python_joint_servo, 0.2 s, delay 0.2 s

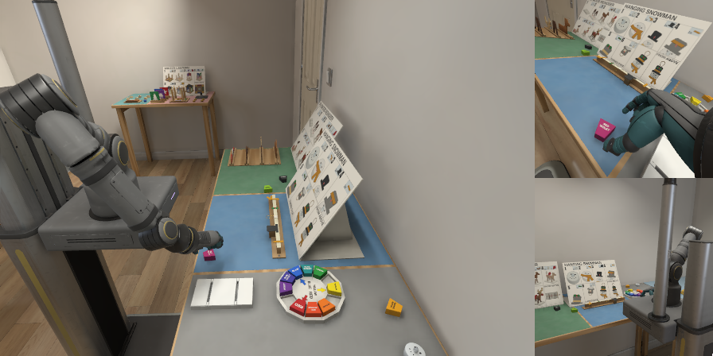R joints 84 43 36 132 41 31 -103, 316 -72 838, -16 44 -88, 94 35 0, 37, tips 12 6 105, 12 73 106, 5 37 62. Torso joints 579. Base. Camera 484 -692 1386, 0 88 -47, 100 -2 -2
arm.servo_j([1.460, 0.750, 0.624, 2.310, 0.722, 0.540, -1.806])
arm.gripper.move(0.037)
arm.move_thumb(0.012, 0.006, 0.105)
arm.move_index(0.012, 0.073, 0.106)
arm.move_middle(0.005, 0.037, 0.062)
torso.move(0.579)
base.move(0.000, 0.000, 0.000)

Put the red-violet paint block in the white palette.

arm.servo_j([1.449, 0.829, 0.618, 2.313, 0.731, 0.466, -1.845])
arm.gripper.move(0.031)
arm.move_thumb(0.012, 0.011, 0.105)
arm.move_index(0.012, 0.070, 0.106)
